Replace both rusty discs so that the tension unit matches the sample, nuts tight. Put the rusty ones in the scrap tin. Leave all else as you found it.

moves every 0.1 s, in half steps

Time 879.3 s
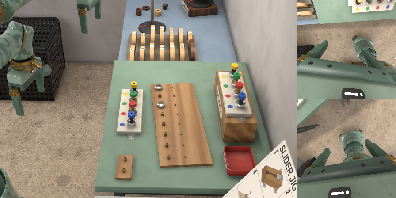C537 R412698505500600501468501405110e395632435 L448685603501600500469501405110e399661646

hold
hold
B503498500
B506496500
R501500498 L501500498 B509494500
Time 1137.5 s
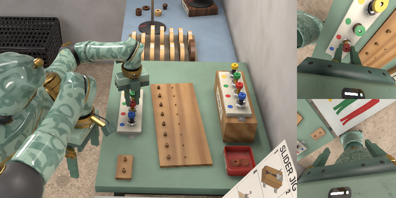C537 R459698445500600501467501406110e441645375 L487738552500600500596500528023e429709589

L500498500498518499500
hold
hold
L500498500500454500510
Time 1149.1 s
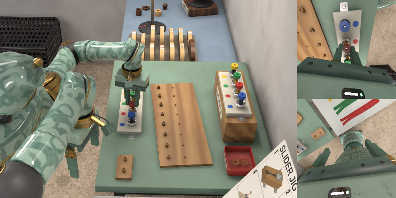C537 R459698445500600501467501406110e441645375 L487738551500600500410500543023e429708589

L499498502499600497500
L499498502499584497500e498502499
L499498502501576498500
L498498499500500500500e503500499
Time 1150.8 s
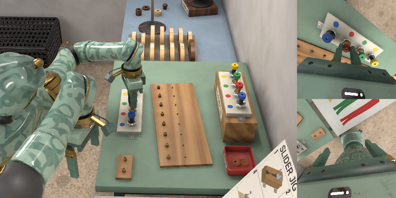C537 R459698445500600501467501406110e441645375 L487738551501600500473501596024e429709589

L497500501499502502518
hold
L497498501500500500500
hold
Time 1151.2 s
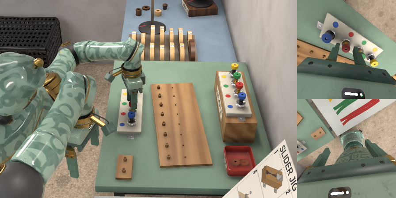C537 R459698445500600501467501406110e441645375 L486738552500600499473501596042e429709589

hold
L500492500
L500482500
L504466500
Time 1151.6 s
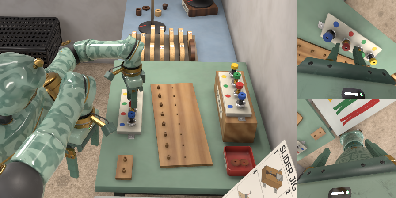C537 R459698445500600501467501406110e441645375 L486736552500600499473501596042e429708590

L512450499
L518436500
L521428502e530446499
L518442500e520450501
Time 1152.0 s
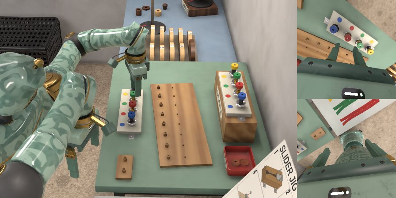C537 R459698445500600501467501406110e441645375 L490723552500600499473501596042e434699590

L512464499e509460500
L504482500
hold
hold
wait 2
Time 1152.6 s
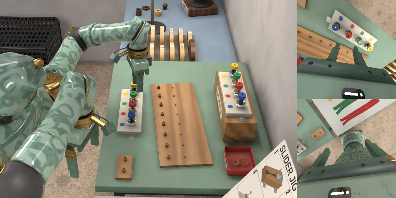C537 R459698445500600501467501406110e441645375 L491720552500600499473501596042e436694590

hold
L500498500501500498500
hold
hold
L498500499
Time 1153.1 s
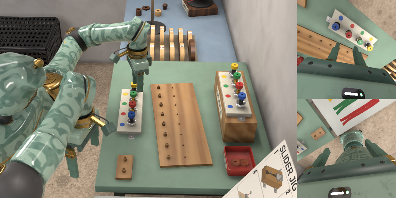C537 R459698445500600501467501406110e441645375 L491720552501600500473501596042e436694590

hold
hold
hold
hold
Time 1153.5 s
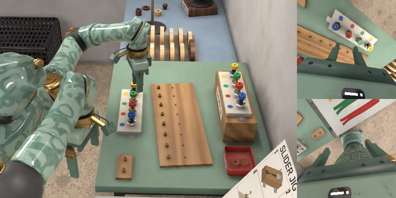C537 R459698445500600501467501406110e441645375 L491720551501600500473501596042e436694590

hold
hold
hold
hold
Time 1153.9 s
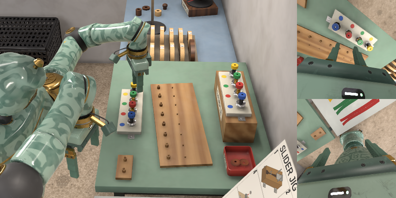C537 R459698445500600501467501406110e441645375 L491720551501600500473501596042e436694590

done
